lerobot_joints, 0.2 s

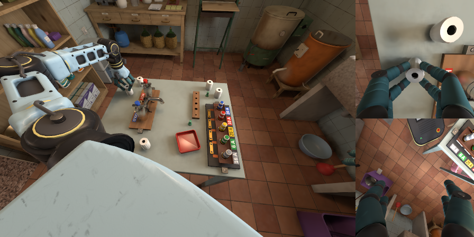R joints 112 76 -89 117 105 -107 -25, 388 -320 255, 0 0 -100, 38 93 0, 112, tips 19 -66 131, 19 66 131, -19 66 131, -19 -66 131. L joints 75 91 -87 80 -87 78 -72, 380 597 54, 0 -1 -100, 50 -87 0, 17, tips 19 17 130, 19 -17 130, -19 -16 130, -19 16 130. Torso joints 706. Base. Head 35 57. Camera 110 41 543, 44 31 -84, 57 -82 0
{"right_j1.pos": 112.1, "right_j2.pos": 76.4, "right_j3.pos": -89.4, "right_j4.pos": 116.8, "right_j5.pos": 104.9, "right_j6.pos": -107.2, "right_j7.pos": -25.2, "right_grip.pos": 100, "right_thumb_x.pos": 18.6, "right_thumb_y.pos": -65.9, "right_thumb_z.pos": 131.2, "right_index_x.pos": 18.6, "right_index_y.pos": 65.7, "right_index_z.pos": 131.2, "right_middle_x.pos": -18.6, "right_middle_y.pos": 65.7, "right_middle_z.pos": 131.2, "right_ring_x.pos": -18.6, "right_ring_y.pos": -65.7, "right_ring_z.pos": 131.2, "left_j1.pos": 74.9, "left_j2.pos": 91.1, "left_j3.pos": -87.5, "left_j4.pos": 79.8, "left_j5.pos": -87.2, "left_j6.pos": 77.7, "left_j7.pos": -71.6, "left_grip.pos": 15, "left_thumb_x.pos": 18.9, "left_thumb_y.pos": 16.9, "left_thumb_z.pos": 129.9, "left_index_x.pos": 18.6, "left_index_y.pos": -16.5, "left_index_z.pos": 130.2, "left_middle_x.pos": -18.6, "left_middle_y.pos": -16.4, "left_middle_z.pos": 130.0, "left_ring_x.pos": -18.6, "left_ring_y.pos": 16.4, "left_ring_z.pos": 130.2, "t1.pos": 705.8, "forward.pos": 0.0, "left.pos": 0.0, "turn_left.pos": 0.0, "pan.pos": 35.0, "tilt.pos": 57.0}

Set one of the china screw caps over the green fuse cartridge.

{"right_j1.pos": 112.1, "right_j2.pos": 76.4, "right_j3.pos": -89.4, "right_j4.pos": 116.8, "right_j5.pos": 104.9, "right_j6.pos": -107.2, "right_j7.pos": -25.3, "right_grip.pos": 100, "right_thumb_x.pos": 18.6, "right_thumb_y.pos": -65.8, "right_thumb_z.pos": 131.2, "right_index_x.pos": 18.6, "right_index_y.pos": 65.7, "right_index_z.pos": 131.2, "right_middle_x.pos": -18.6, "right_middle_y.pos": 65.7, "right_middle_z.pos": 131.2, "right_ring_x.pos": -18.6, "right_ring_y.pos": -65.7, "right_ring_z.pos": 131.2, "left_j1.pos": 75.2, "left_j2.pos": 91.4, "left_j3.pos": -87.0, "left_j4.pos": 80.2, "left_j5.pos": -87.3, "left_j6.pos": 78.4, "left_j7.pos": -71.5, "left_grip.pos": 3, "left_thumb_x.pos": 18.5, "left_thumb_y.pos": 8.4, "left_thumb_z.pos": 126.9, "left_index_x.pos": 18.6, "left_index_y.pos": -3.5, "left_index_z.pos": 125.3, "left_middle_x.pos": -18.6, "left_middle_y.pos": -3.1, "left_middle_z.pos": 124.7, "left_ring_x.pos": -18.6, "left_ring_y.pos": 3.8, "left_ring_z.pos": 125.3, "t1.pos": 705.9, "forward.pos": -0.2, "left.pos": 0.1, "turn_left.pos": 0.0, "pan.pos": 35.0, "tilt.pos": 57.0}
